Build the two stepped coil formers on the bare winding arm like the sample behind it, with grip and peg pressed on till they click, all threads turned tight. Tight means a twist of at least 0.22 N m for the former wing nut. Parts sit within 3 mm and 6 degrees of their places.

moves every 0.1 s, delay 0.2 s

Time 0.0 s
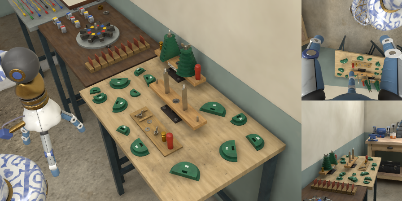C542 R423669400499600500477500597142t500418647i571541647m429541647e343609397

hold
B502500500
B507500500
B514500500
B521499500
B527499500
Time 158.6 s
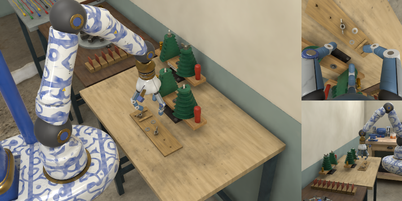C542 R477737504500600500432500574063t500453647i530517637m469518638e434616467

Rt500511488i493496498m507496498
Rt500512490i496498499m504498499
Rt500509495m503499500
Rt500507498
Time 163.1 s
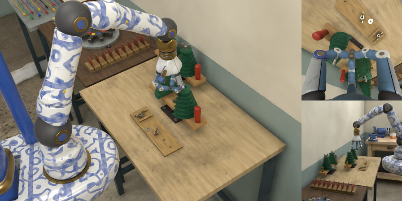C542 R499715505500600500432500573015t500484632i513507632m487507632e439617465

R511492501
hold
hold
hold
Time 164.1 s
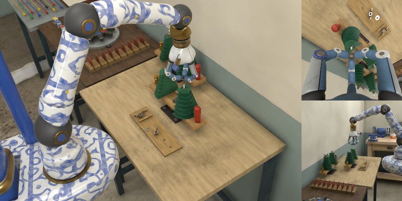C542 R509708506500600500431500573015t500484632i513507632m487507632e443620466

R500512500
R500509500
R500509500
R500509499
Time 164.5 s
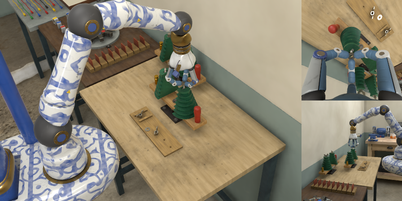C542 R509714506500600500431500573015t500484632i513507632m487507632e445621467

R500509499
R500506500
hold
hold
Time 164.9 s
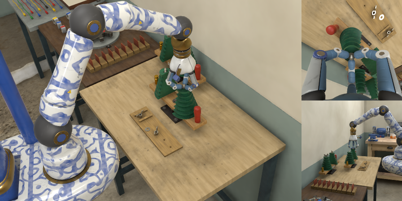C542 R509718506500600500431500573015t500484632i513507632m487507632e446622468

hold
Rt500501500i498499499m503499499
Rt500501500i499500500m501500500
Rt500499500i501501500m499501500
Rt500498500i502501500m498501500
Rt500497500i503501500m497501500
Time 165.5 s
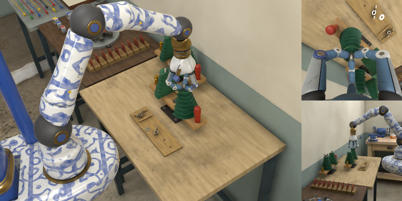C542 R509718506500600500431500573015t500484632i513507632m487507633e446622468

Rt500495500i505503500m495503500
hold
hold
hold
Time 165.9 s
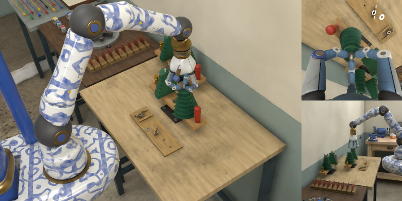C542 R509718506500600500431500573021t500481632i516509632m484509633e446622468

hold
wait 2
R500490500
R498479499500501500500
R489472496500504500500
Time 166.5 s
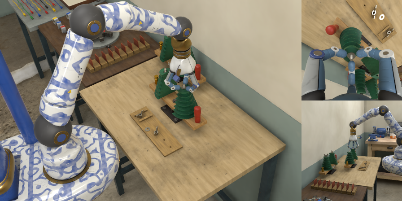C542 R509718506500600500431500573028t500478632i519511632m481511633e446622468

R478475492500509500500t500498500i501501500m498501500
R466497488500514500500
R460524486499517501500
R462541487499516501500i501501500
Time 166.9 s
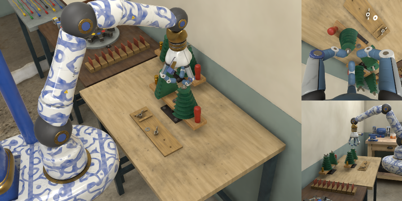C542 R504708505500600500436500577028t500478632i519511632m481511633e440617464

R466548489500513500500
R469550489500512500500
R470550489500513501500e501505513
R471548490500512501500
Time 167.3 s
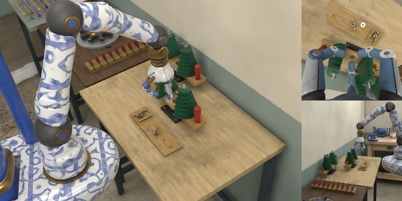C542 R488723500501600500456500590031t500476632i520512632m479512633e433614462

R473544490500511500500
R480533492500508500500
R487521495500505500500
R493510498
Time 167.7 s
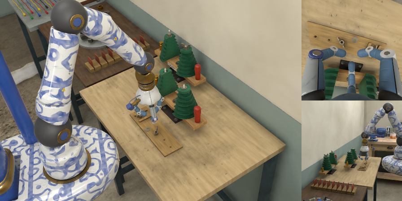C542 R475745496500600500473500596032t500476632i520512632m479512633e435617468

hold
hold
hold
hold
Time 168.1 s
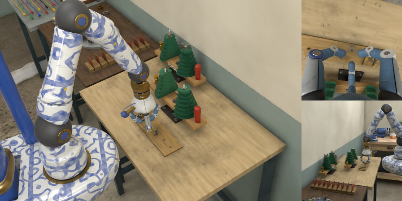C542 R472750494500600500477500597032t500476632i520512632m479512633e437619470

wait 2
R500506500
R500513500
R500517500
R500517499
R500513499
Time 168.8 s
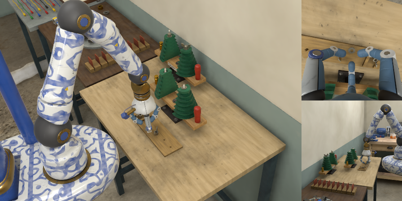C542 R472753495500600500477500597032t500476632i520512632m479512633e438620472

R500508500
R500504500
hold
hold
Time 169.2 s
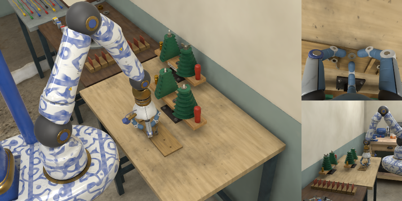C542 R472759495500600500477500597031t500476632i520512632m480511632e442623475

Rt500503501i498499501m502499501
Rt500505501i496498501m504498501
hold
Rt500504500i496498500m504498500
Rt500503500i496497500m504498500
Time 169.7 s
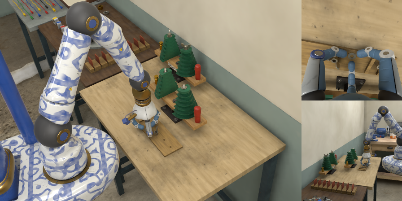C542 R472759494500600500477500597026t500480633i518511632m482510632e442623475

Rt500503500i496497500m504498500
Rt500503500i496498500m504498500
Rt500503500i496498500m504498500
Rt500499500i500500501m500500501
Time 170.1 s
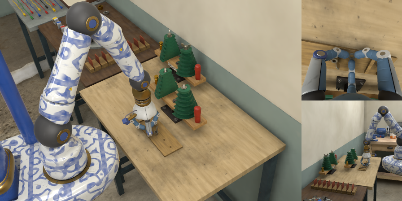C542 R472759494500600500477500597016t500484632i514508632m486508632e442623475

Rt500501499i498499498m503498498
Rt500502498i496498497m504497497
Rm504498497
hold
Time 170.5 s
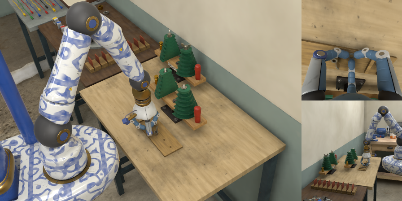C542 R472759495500600500477500597015t500484632i513507632m487507632e442623475

hold
R500497500
R500492500
R502482503
R504472508
R509461518
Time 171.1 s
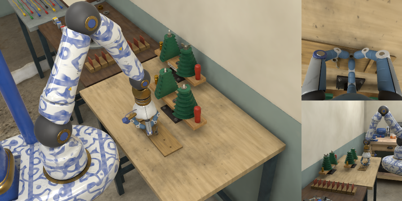C542 R472757495500600500477500597015t500484632i513507632m487507632e441622474

R514452527
R517447532
R517446534
R518448535500501500500
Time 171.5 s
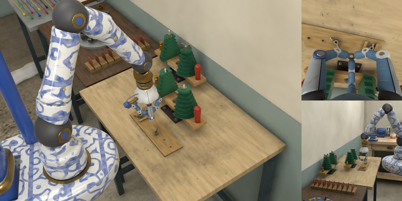C542 R476741502500600500477500597015t500484632i513507632m487507632e434617469

R520450538e499503509
R522457541
R522466542
R518478535
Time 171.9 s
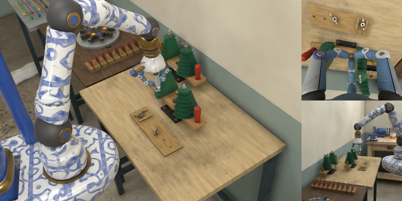C542 R485718516500600500478500598015t500484632i513507632m487507632e432616469

R512488525
R506495513501500500500
hold
hold
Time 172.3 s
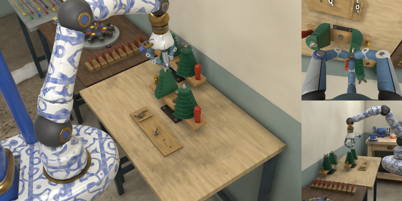C542 R493708531500600499478501597015t500484632i513507632m487507632e437622477

hold
hold
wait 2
R500508501
R500517502
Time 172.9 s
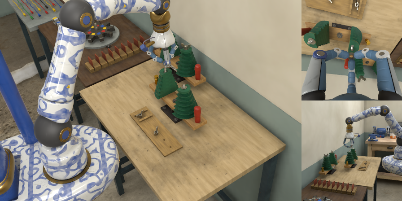C542 R493707532500600500478500597015t500484632i513507632m487507632e437622478

R500517501
R500512500
R500509499
R500509500
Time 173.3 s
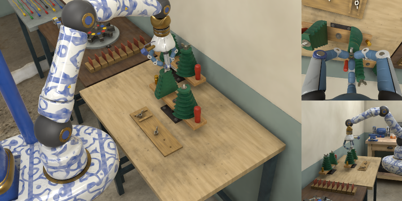C542 R493713532500600500478500597015t500484632i513507632m487507632e438624479

R500509500
R500509500
R500506500
hold
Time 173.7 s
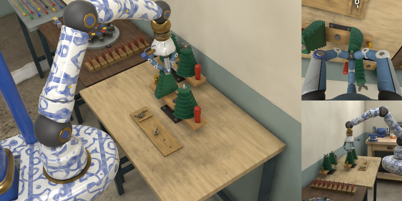C542 R493717532500600500478500597015t500484632i513508632m487507632e439624480

hold
Rt500502499i498498498m503499498
Rt500501500i499499500m501499500
Rt500499500i501500500m499500500
Rt500498500i501501500m499501500
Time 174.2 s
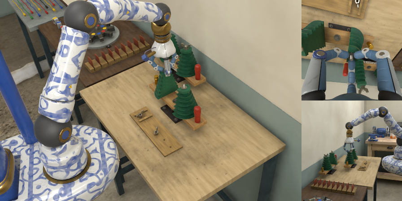C542 R493718532500600500478500597015t500484632i513508632m487507632e439625480

Rt500497500i502502500m498501500
Rt500495500i505503500m495503500
hold
hold
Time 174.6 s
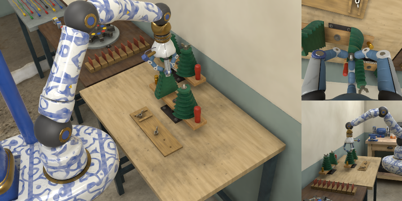C542 R493718532500600500478500597019t500481632i514509632m486508632e439625480

Ri502501501m498501501
hold
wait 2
R500491500
R500483500
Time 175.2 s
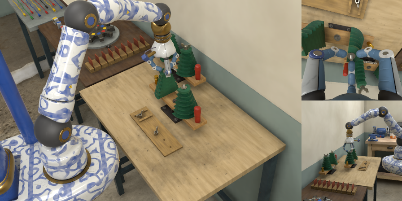C542 R493718532500600500478500597027t500478632i518511633m481511633e439625480

R500481500
R500483500
R500490500
hold
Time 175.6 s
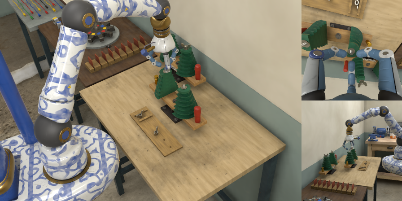C542 R493712532500600500478500597028t500478632i518511633m481511633e438624479

hold
Rt500500501i501500500
Rt500493507i507504506m494504506
Rt500477514i522513514m478513514
Rt500455515i537522515m463522515
Rt500452508i543525508m456525508
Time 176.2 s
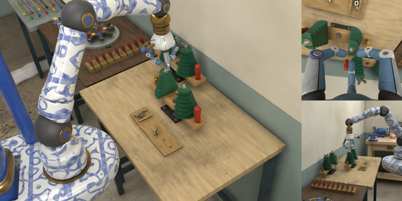C542 R493710532500600500478500597030t500476634i520511634m480511634e438623478

Rm469518501
Rt500481497i518510497m482510497
Rt500492498
hold
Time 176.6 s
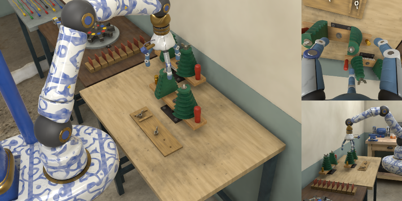C542 R493710532500600500478500597132t500426649i564537649m436537649e438623478

hold
R499494495500497500500t500505500i498499500m502499500
R498490490500493500500t500513500i493496500m507496500
R496492485500490500500i490494500m510494500
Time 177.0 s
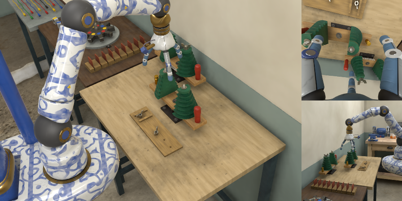C542 R493710532500600500477500597142t500418647i570541647m429541647e438622477

R495497481500487500500t500510500i490494500m509495500
R495499479500486500500t500506500i491495500m509495500
R495498479500486500500t500505500i490495500m509495500
R495499479499486500500t500504500i490495500m509495500
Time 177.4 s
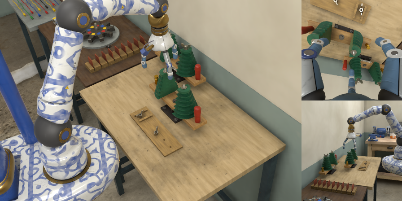C542 R491708526500600500464500593123t500431647i560535647m439535647e436619473

R494499479499485500500t500505500i491494500m509495500
R495500479500485500500t500507500i491494500m509495500
R495501479500486500500t500508500i490494500m509495500
R495503480499487500500t500508500i490494500m510495500
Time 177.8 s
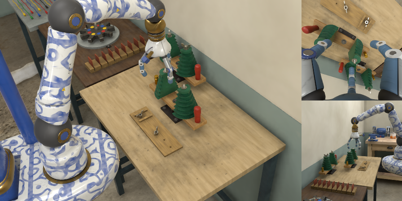C542 R489707517500600500444500583103t500437647i549529647m449529647e433616466

R495506481499487500500t500508500i490494500m510494500
R496510482500488500500t500508500i489494500m510494500
R496513484500489501500t500508500i489494500m511494500
R496515486500490500500t500510500i489494500m511494500
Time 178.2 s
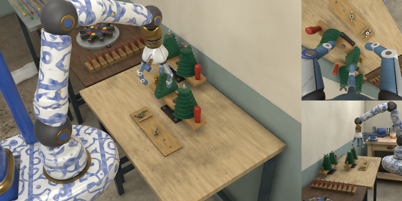C542 R486709509501600500428500570079t500447647i538522647m461523647e430613460

R497517488500492500500t500512500i490494500m511493500
R497518489499493500500t500512500i495497500m505497500
R498519490499493500500t500513499i496498499m505497499
R498519490500494500500t500504499i497499499
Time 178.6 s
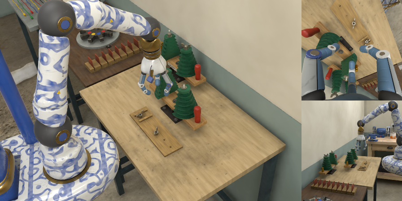C542 R484715503500600501419500558052t500459647i526515647m473516647e430612458

R498518490500494500500t500506498i490494496m511494496
R497518491500493500500t500502500i499499500m502499500e502501504
R497519491500493500500t500504501
R498519490500494500500t500503501
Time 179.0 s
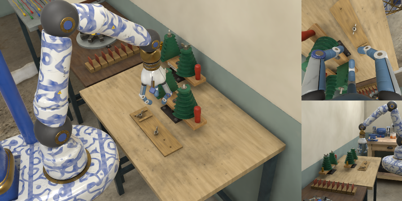C542 R483724498500600500413500550037t500469646i520512646m479512646e432613459

R498519490500494499500t500502499i498499499m502499499
R498518491500494499500t500502500i501501500m499501500
R497518490500493500500
R498519490500493500500m498501501
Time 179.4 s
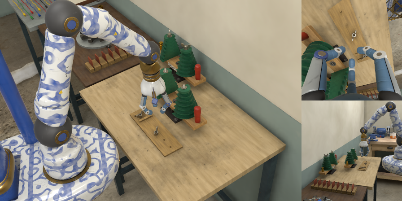C542 R481733494500600500408500540032t500474646i520511646m480512646e434614460

R498519490500494500500
R498517491500494500500
R498515492500495500500
R498509495500497500500
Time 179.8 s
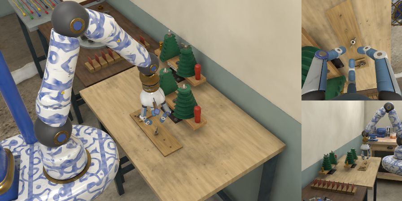C542 R481740490500600500405500532034t500475647i521512646m479513647e438615461

hold
hold
hold
hold
